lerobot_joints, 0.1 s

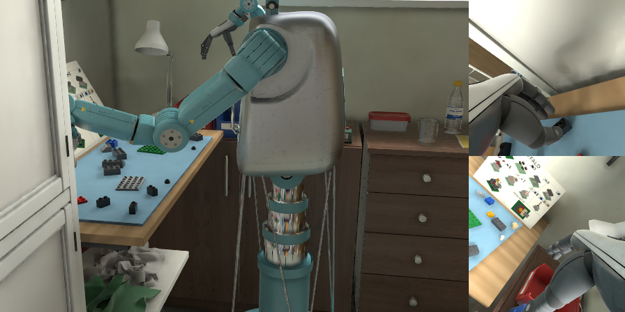R joints -9 59 65 131 82 -109 13, 300 -468 284, 0 0 -100, 100 0 0, 96, tips 15 -12 123, 21 106 124, 4 106 125. L joints 50 -1 21 68 -56 -112 87, 504 427 55, 0 0 -100, 52 -85 0, 23, tips 15 -28 124, 21 -65 125, 4 -66 125. Torso joints 334. Base. Camera -113 1632 557, 16 -94 -29, -99 -17 0
{"right_j1.pos": -9.2, "right_j2.pos": 59.2, "right_j3.pos": 65.4, "right_j4.pos": 130.7, "right_j5.pos": 81.5, "right_j6.pos": -108.5, "right_j7.pos": 12.6, "right_grip.pos": 100, "right_thumb_x.pos": 15.0, "right_thumb_y.pos": -12.0, "right_thumb_z.pos": 123.1, "right_index_x.pos": 21.2, "right_index_y.pos": 105.6, "right_index_z.pos": 124.3, "right_middle_x.pos": 4.0, "right_middle_y.pos": 106.3, "right_middle_z.pos": 125.3, "left_j1.pos": 50.2, "left_j2.pos": -1.3, "left_j3.pos": 21.0, "left_j4.pos": 67.9, "left_j5.pos": -55.9, "left_j6.pos": -112.0, "left_j7.pos": 87.2, "left_grip.pos": 24, "left_thumb_x.pos": 15.2, "left_thumb_y.pos": -27.6, "left_thumb_z.pos": 124.0, "left_index_x.pos": 21.1, "left_index_y.pos": -65.3, "left_index_z.pos": 125.2, "left_middle_x.pos": 4.2, "left_middle_y.pos": -65.9, "left_middle_z.pos": 125.0, "t1.pos": 333.5, "forward.pos": 0.0, "left.pos": 0.0, "turn_left.pos": 0.0}

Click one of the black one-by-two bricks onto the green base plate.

{"right_j1.pos": -9.2, "right_j2.pos": 59.2, "right_j3.pos": 65.4, "right_j4.pos": 130.7, "right_j5.pos": 81.5, "right_j6.pos": -108.5, "right_j7.pos": 12.6, "right_grip.pos": 100, "right_thumb_x.pos": 15.0, "right_thumb_y.pos": -12.0, "right_thumb_z.pos": 123.1, "right_index_x.pos": 21.2, "right_index_y.pos": 105.6, "right_index_z.pos": 124.3, "right_middle_x.pos": 4.0, "right_middle_y.pos": 106.3, "right_middle_z.pos": 125.3, "left_j1.pos": 48.8, "left_j2.pos": -1.8, "left_j3.pos": 21.5, "left_j4.pos": 66.9, "left_j5.pos": -55.4, "left_j6.pos": -110.2, "left_j7.pos": 89.0, "left_grip.pos": 20, "left_thumb_x.pos": 15.2, "left_thumb_y.pos": -30.6, "left_thumb_z.pos": 124.0, "left_index_x.pos": 21.1, "left_index_y.pos": -62.3, "left_index_z.pos": 125.2, "left_middle_x.pos": 4.2, "left_middle_y.pos": -62.9, "left_middle_z.pos": 125.0, "t1.pos": 333.5, "forward.pos": 0.0, "left.pos": 0.0, "turn_left.pos": 0.0}
